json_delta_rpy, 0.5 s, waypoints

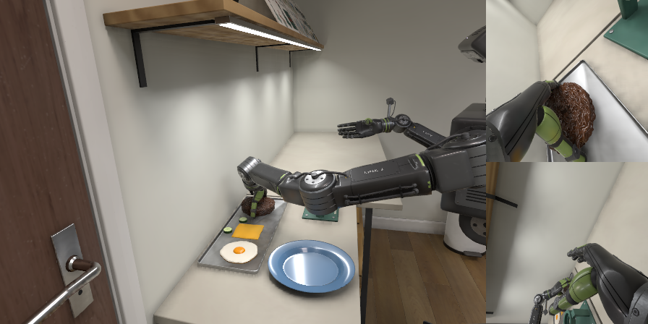R 510 -259 253, 21 97 15, 94 -15 -29, 96, tips 15 -12 123, 21 106 124, 4 106 125, -13 107 122, -28 104 102. L 656 199 9, 13 4 -99, -42 91 -2, 96, tips 15 25 115, 21 -117 118, 4 -118 119, -12 -117 116, -28 -113 96. Base. Camera -31 987 518, 66 -69 -30, -74 -67 -7

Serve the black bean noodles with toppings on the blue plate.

{"right": {"position": {"x": 0.2, "y": 0.1, "z": 0.0}}, "left": {"position": {"x": -0.3, "y": 0.0, "z": 5.3}, "rotation": {"roll": -0.1, "pitch": -0.1, "yaw": 0.0}, "grip": 0.68, "thumb": {"thumb_x": 1.6, "thumb_y": -46.8, "thumb_z": 8.8}, "index": {"index_x": -0.9, "index_y": 21.7, "index_z": 6.8}, "middle": {"middle_x": 0.0, "middle_y": 11.5, "middle_z": 2.3}, "ring": {"ring_x": 0.0, "ring_y": 4.1, "ring_z": 2.3}, "little": {"little_x": 0.0, "little_y": 2.5, "little_z": 2.5}}}
